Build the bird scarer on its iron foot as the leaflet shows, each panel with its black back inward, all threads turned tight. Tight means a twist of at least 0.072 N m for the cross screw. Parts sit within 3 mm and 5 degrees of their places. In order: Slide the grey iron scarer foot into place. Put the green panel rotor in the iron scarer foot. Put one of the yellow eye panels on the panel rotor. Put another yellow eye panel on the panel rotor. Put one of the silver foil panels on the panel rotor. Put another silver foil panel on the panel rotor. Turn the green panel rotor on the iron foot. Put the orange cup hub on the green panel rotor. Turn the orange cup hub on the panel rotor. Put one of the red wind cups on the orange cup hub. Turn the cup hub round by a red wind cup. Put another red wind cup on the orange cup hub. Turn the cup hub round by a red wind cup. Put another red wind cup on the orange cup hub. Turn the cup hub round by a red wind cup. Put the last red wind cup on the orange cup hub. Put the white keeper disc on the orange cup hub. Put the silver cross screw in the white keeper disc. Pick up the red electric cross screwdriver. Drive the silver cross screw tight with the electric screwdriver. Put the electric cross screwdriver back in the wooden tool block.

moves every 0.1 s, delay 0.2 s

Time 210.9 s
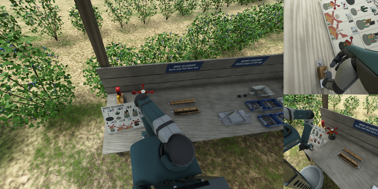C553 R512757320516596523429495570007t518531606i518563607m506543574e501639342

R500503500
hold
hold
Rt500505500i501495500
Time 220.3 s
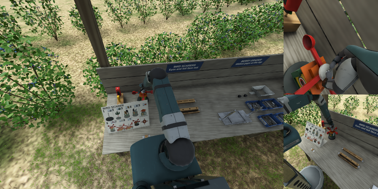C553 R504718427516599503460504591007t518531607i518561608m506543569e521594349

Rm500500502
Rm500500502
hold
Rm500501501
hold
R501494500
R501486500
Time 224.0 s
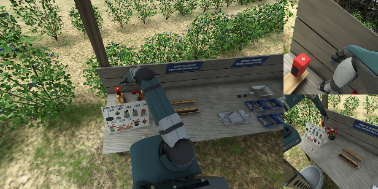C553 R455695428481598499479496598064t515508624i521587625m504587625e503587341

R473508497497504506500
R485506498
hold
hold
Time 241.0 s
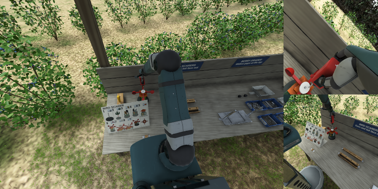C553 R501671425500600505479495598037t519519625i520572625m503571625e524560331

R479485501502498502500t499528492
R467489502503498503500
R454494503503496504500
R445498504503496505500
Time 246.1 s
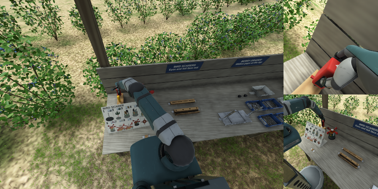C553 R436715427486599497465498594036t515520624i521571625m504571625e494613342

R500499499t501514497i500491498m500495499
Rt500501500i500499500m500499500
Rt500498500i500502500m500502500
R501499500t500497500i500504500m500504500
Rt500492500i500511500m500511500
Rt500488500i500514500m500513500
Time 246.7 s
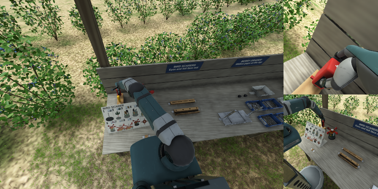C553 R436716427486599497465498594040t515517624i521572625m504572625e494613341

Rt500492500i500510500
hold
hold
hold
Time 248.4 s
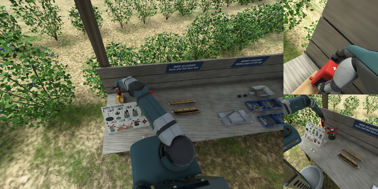C553 R436711427486599497465498594065t515507624i521586626m504586625e494608341

R508471487
R512473479
R515474475
R514478477
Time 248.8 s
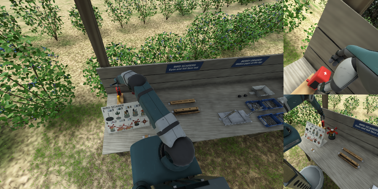C553 R438697424486599497465498594065t515507624i521586626m504586625e495594339

R511483482
R506490490
hold
hold
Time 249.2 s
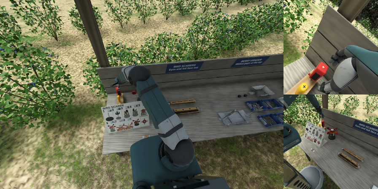C553 R443688415486599497465497594065t515507624i521586626m504586625e498578334

R500501500
hold
hold
hold
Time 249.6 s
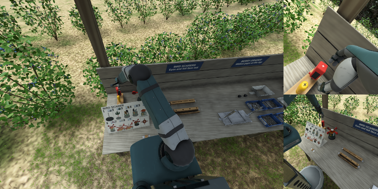C553 R444687414486599497465498594065t515507624i521586626m504586625e498577334

hold
hold
hold
hold
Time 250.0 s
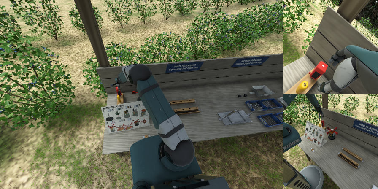C553 R444687414486599497465498594065t515507624i521586626m504586625e498577334

hold
hold
hold
hold
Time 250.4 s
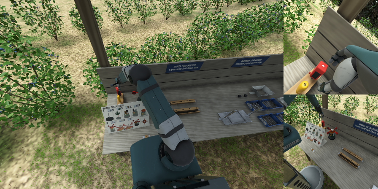C553 R444687414486599497465498594065t515507624i521586626m504586625e498577334

done
